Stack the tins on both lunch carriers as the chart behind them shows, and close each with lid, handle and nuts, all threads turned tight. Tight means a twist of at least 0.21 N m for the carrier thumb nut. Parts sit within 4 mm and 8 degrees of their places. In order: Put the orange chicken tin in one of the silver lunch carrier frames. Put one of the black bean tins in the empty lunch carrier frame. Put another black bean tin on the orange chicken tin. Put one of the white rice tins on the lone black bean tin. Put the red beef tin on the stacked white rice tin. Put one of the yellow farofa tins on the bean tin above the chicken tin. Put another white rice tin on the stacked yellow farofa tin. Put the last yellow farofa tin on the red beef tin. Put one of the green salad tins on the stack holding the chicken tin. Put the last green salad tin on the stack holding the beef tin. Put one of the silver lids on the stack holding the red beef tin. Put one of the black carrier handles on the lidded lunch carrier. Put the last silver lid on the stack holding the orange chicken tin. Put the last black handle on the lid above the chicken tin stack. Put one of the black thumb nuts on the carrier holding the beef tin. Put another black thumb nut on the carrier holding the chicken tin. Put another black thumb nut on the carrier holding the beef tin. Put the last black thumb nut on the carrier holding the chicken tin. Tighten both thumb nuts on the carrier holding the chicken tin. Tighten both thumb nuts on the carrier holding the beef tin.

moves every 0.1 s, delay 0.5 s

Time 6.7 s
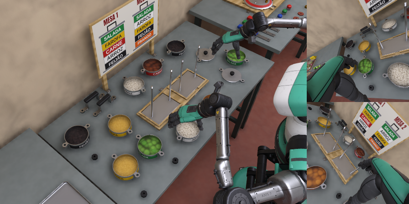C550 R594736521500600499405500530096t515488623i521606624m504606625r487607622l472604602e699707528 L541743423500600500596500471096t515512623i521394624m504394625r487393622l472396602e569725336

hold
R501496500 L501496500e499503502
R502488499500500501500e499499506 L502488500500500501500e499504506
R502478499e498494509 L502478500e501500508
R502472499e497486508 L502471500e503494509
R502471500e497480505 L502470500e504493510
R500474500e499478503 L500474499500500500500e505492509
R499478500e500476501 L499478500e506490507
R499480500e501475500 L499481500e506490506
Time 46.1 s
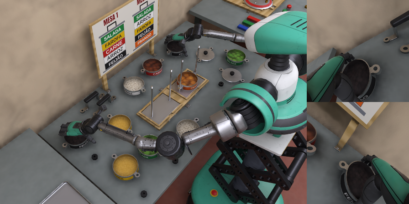C550 R542796599493600505424492564096t515469612i521624612m504624614r487625610l471620589e647749560 L423794442492600503592509461096t515531612i521376612m504376614r487375610l471382591e525738396

Ri500495504m500494504r500495504l500495504 Li500505504m500505504r500505504l500506504
Rt500502501i500496503m500495503r500495504l500495504 Lt500499501i500506504m500506504r500505503l500508505
Rt500502501i500495503m500495503r500495504l500495504 Lt500498502i500506504m500506504r500505503l500504503
R500500500t500503502i500499500m500495503r500494503l500495504 Lt500496502i500501500m500506503r500505503l500503502
Rt500504503m500495503r500493504l500495504 Lt500495502m500506503r500504503l500502501
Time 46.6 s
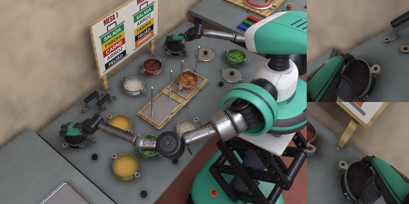C550 R542796599493600505424492564096t515472614i521619616m504620617r487621613l471616593e647749560 L423793442492600503592509461096t515528614i521380615m504379616r487379612l472389598e525738396

Rt500504503m500495503r500494503l500496503 Lt500495503m500506503r500504503l500503502
Rt500504503m500495503r500495502l501494504 Lt500496503m500500499r500505503l500501501
Rt500504502m499500500r500494501 Lt500497502m500498499r500506503
Rt500505502i500499501m500499500r500499501l501500500 Lt500494503i500499500r500506502l500502501
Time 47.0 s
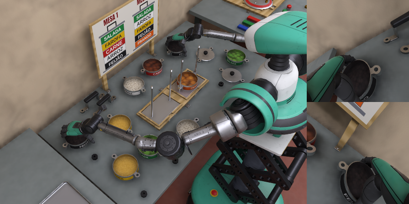C550 R542796599493600505424491564096t515476616i521615619m504614621r487615618l472610598e647749560 L423793442492600503592509461096t515524616i521385619m504386621r488385616l472395602e525738396

Rt500511503i500496502m500496500r500501500l500502499 Lt500494503r500505501l500503502
Rt500516504i500493503m500493501 Lt500496502m500501500r500498499l500499499
Rt499516503i500492502m500492501r500495501 Lt500493501i500504501m500503500l500494496
Rt499513503i500492503m500490502 Lt500486503i500507503m500505501r500501500
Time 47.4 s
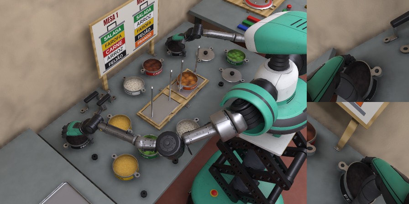C550 R542796599493600505424491564096t515480619i521616618m504609625r487608621l472604603e647749560 L423793442492600503592509461096t515519620i521384618m504390623r488390620l472398603e525738396

Rt498510502r501495501 Lt499484503i500508503m500507502r500503501
Rm501489502 Li500506502m500508501r500505501
Rr501494502 Li500506502m500508502l499497498
Lr501504501
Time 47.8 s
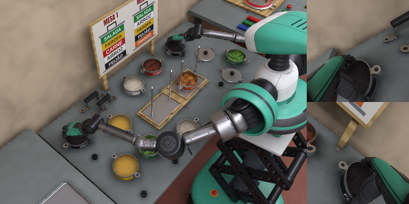C550 R542796599493600505424491564096t516488622i521613619m504609624r487609621l472604602e647749560 L423793441492600503592508461096t515516622i521383618m504387622r487391621l472400605e525738395

Li500504502r501502501
hold
Rt497510502 L500495500
L500486500r501505501
L506471503
Rt496509502r501494502 L517457507501500500500e502484475
L528449512t499488503i500505502r500503501l499498499e505481469
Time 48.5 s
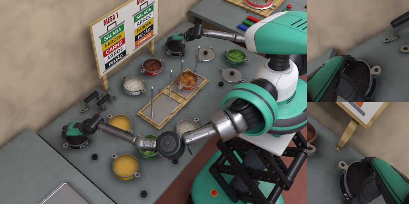C550 R542796599493600505424491564096t516489622i521612620m504609624r487607621l472605602e647749560 L423793442492600503592509461096t515510623i521388620m504389623r487393621l472397603e525738395

L536448516e505480471
L540450519500501499500
L542452520r501505501
L542451520
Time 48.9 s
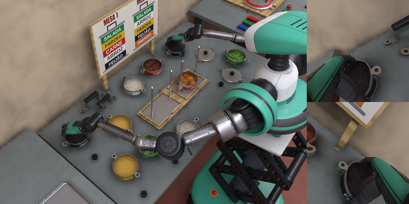C550 R542796599493600505424491564096t516489622i521612620m504609624r487607621l472605602e647749560 L423788442492600503592509461096t515510623i521388620m504389623r487393621l472397603e525736393

L542451520r501503501
L542451520
L543453521501501499500
L546457522t499487502i499504501r501505502
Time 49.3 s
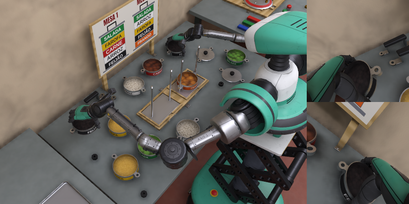C550 R542796599493600506424491564096t515488622i521612620m504609624r487607621l472605602e647749560 L434771447491600504592510461096t515511623i521388620m504389623r487393621l472395602e527729382

L549461524
L553468526r501506502
L555474527500501499500e492498514
L558481528e491499518
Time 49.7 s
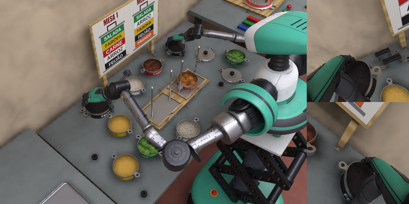C550 R542796599493600506424491564096t515488622i521612620m504609624r487607621l472605602e647749560 L453750456491600504591509461096t515511623i521388620m504389623r487393621l472395602e528724377

L559487528
L560493529
L560497529t497490502i500505502m501509501
Rt498509502i498493503m502488502r501493502 L557498528500501499500
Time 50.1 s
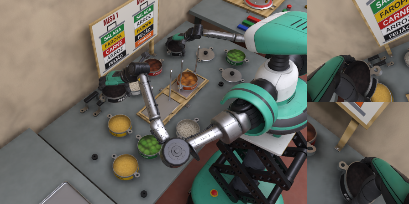C550 R542796599493600506424491564096t515488622i521612620m504609624r487607621l472605602e647749560 L472735465492600505591510460096t516509623i521388620m504389623r487393622l471395602e527722379

L550499524e491497532
L537500518e493490522
L523503510e496490511
L511506505e499495504
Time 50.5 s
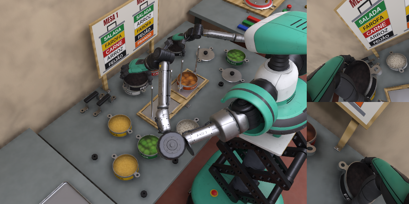C550 R542796599493600506424491564096t515488622i521612620m504609624r487607621l472605602e647749560 L495730476492600505591510460096t516509623i521388619m504389623r487392622l471395602e523723387

L504505502e500496498
L501503501e500496497
Le500498497
hold
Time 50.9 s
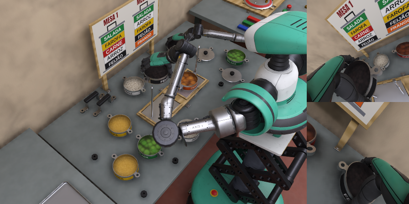C550 R542796599493600506424491564096t515488622i521613620m504609625r487607621l472605602e647749560 L514730485492600506591509459096t516511623i521388620m504390623r487393622l471395602e520722399

hold
hold
hold
L501501500499500500500
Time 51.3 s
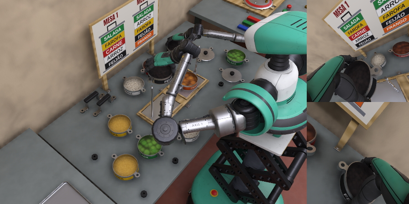C550 R542796599493600506424491564096t515487622i521613620m504609625r487607621l472605602e647749560 L517732487493600505591509459096t515511623i521389620m504390623r487393622l471395602e519720400

L502504500
L503505500499500501500t497488502i500504501m499507501
L503505500
L504505501499500501500
L504505501499500501500
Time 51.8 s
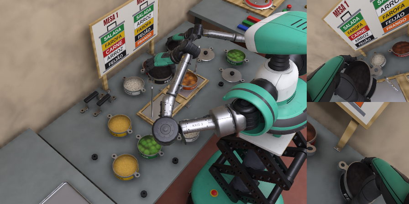C550 R542796599493600506424491564096t515487622i521613620m504609625r487607621l472605602e647749560 L517732487493600506591509459096t515511623i521389620m504390623r487393622l471395602e519720399

L502505501m500509502
L501505500
L500505500
L500505500
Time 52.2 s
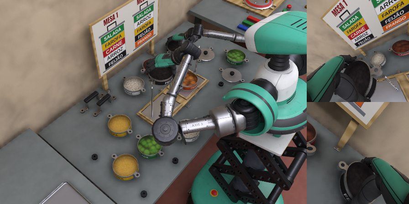C550 R542796599493600506424491564096t515487622i521613620m504609625r487607621l472605602e647749560 L518734487492600504591509459096t515510623i521389620m504389623r487393622l471395602e519721400

L500505500
L500505500
L500505500
L500505500
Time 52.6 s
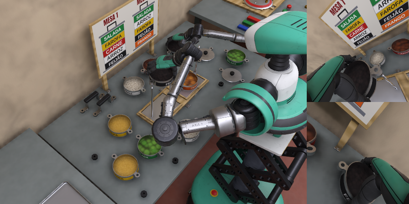C550 R542796599493600506424491564096t515487622i521613620m504609625r487607621l472605602e647749560 L519736487491600503591510459096t515509623i521388619m504389623r487393622l471395602e519722400

L500505500
L500505500
L501505500
L500505500
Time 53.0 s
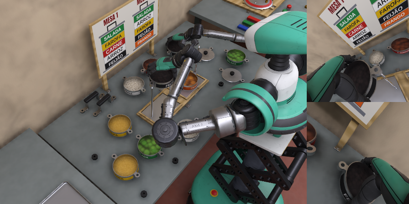C550 R542796599493600506424491564096t515487622i521613620m504609625r487607621l472605602e647749560 L519739487491600504591510459096t515509623i521388619m504389623r487393622l471395602e520723399

L500503500
hold
hold
hold
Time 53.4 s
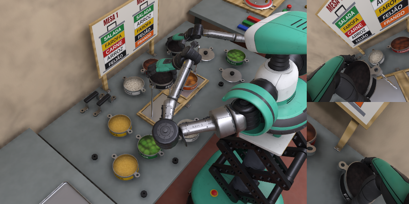C550 R542796599493600506424491564096t515487622i521613620m504609625r487607621l472605602e647749560 L519741487491600503591509459096t515509623i521388619m504389623r487393622l471395602e520723399

Ri500492503m501489502r501493502 L501508500
L501518499501500500500
L500532499
L500541499
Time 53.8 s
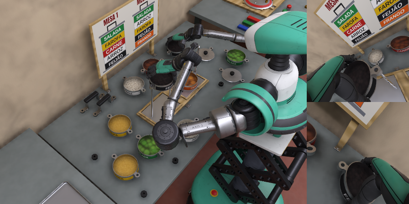C550 R542796599493600506424491564096t515487622i521613620m504609625r487607621l472605602e647749560 L519743487491600503591510459096t515509623i521388619m504389623r487393622l471395602e520724398

L500546500e505512491
L501546500t497490501i500505502r501507502e505511492
L500546500e506513494
L501546500e506514495
L501545500e506514497
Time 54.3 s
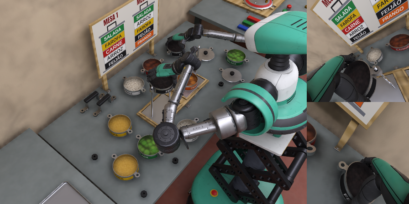C550 R542796599493600506424491564096t515488622i521613620m504609625r487607621l472605602e647749560 L519749487491600504591510459096t515509623i521388619m504389623r487393622l471395602e521726396

L500542500e505513498
L500533500e504510499
L500523500500499500500e503507500
L501512500
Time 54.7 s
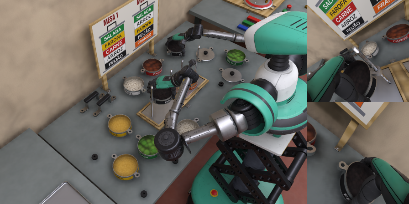C550 R542796599493600506424491564096t515488622i521613620m504609625r487607621l472605602e647749560 L519768487491600504591510459096t515508623i521388619m504389623r487392622l471395602e523732392

L501508500
hold
L500501500
hold
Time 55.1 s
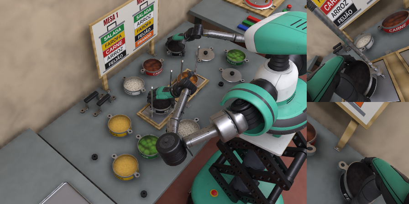C550 R542796599493600506424491564096t515488622i521613620m504609625r487607621l472605602e647749560 L519785487491600504591510459096t516508623i521388619m504389623r487392622l471395602e525737391

hold
L500499500
hold
hold
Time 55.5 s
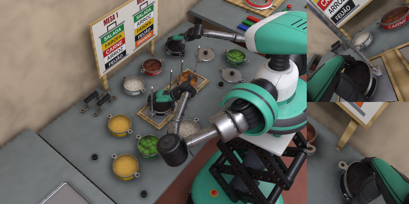C550 R542796599493600506424491564096t515488622i521613620m504609625r487607621l472605602e647749560 L519789487491599504591510460096t515508623i521387619m504388623r487392621l471395602e526738391

hold
L500501500t498495501i500504502m500506501r501505501
Lt500499500i500501500m500501500r500501500
L500502499t500501500i500499500m500499500r500499500l500499499
Lt500501500i500499499m500499499r500499499l500498499
Lt500501500i500498498m500498498r500498499l500496497
Lt500501500i500498498m500498498r500497498l499494496
Lt500507498i500491493m500493495r500493496l501496497
Lt499516493i500487491m500490492r501493494l500492494
Lt500522486i500489492m500487490r501490492l499489491
Lt499513491m500493494r501492494l499491492
